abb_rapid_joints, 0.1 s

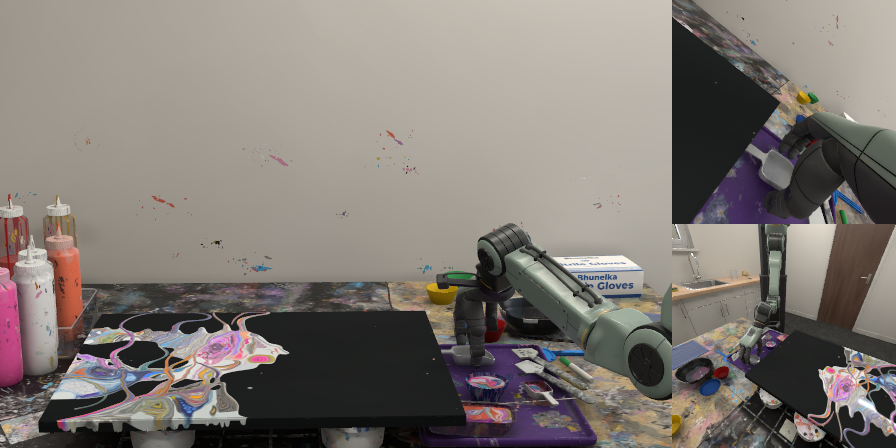R joints 15 19 90 -20 -72 29, 678 -212 41, 5 -5 -100, 72 -69 7, 64, tips 19 15 148, 31 98 150, 8 98 150, -14 48 80. Torso joints 649. Camera -254 1140 672, 66 -71 -24, -73 -68 0
MoveAbsJ [14.9,18.7,89.6,-19.6,-72.1,28.9], vmax, fine, tool0;
g_MoveTo 64.0;
Set_thumb [19.4,14.6,148.4];
Set_index [30.9,97.6,149.8];
Set_middle [8.0,97.7,149.7];
Set_ring [-13.5,48.3,80.0];
Set_torso [649.4];

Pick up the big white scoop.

MoveAbsJ [15.0,18.6,88.5,-19.7,-71.0,29.3], vmax, fine, tool0;
g_MoveTo 64.1;
Set_thumb [19.4,14.8,148.4];
Set_index [30.9,97.8,149.8];
Set_middle [8.0,97.8,149.7];
Set_ring [-13.5,48.4,80.0];
